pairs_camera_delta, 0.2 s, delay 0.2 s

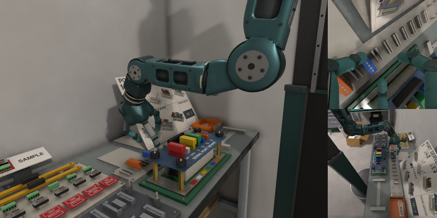R -42 90 684, 32 74 58, 95 -24 -22, 63, tips 0 -40 152, 34 20 152, -34 20 152. Base. Camera 320, -3 -98 -22

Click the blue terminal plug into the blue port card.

position x=+0 y=+8 z=+1 rotation rx=+0.0 ry=-0.2 rz=+0.3 grip=-1 thumb thumb_x=+0 thumb_y=+0 thumb_z=+0 index index_x=+0 index_y=+0 index_z=+0 middle middle_x=-1 middle_y=+0 middle_z=+0 | base forward=+0 left=+0 turn_left=+0.0
